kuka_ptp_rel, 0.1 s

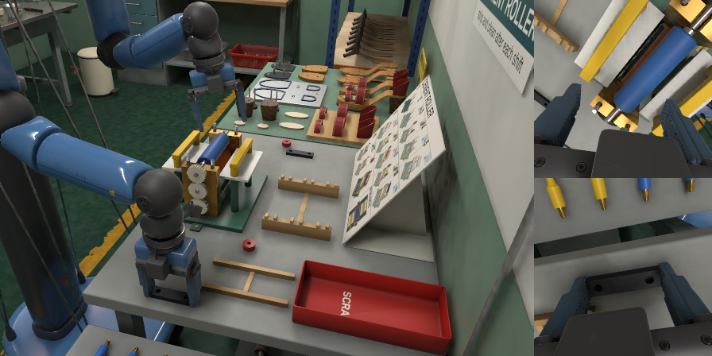R joints 10 5 80 0 -85 80, 459 -283 855, 0 0 -100, -100 0 0, 79. L joints -22 1 118 -4 -108 -43, 436 85 1036, 19 -1 -98, -88 -45 -17, 91. Torso joints 834. Base. Camera 745 -787 1467, -18 82 -54, 97 24 3

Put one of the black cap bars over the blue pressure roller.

R: PTP_REL {A1 -0.56, A2 -0.50, A3 2.86, A4 -0.01, A5 -2.35, A6 0.55}
R: GRIP(65.7)
L: PTP_REL {A1 2.51, A2 -0.15, A3 0.20, A4 0.47, A5 0.35, A6 5.68}
L: GRIP(94.0)
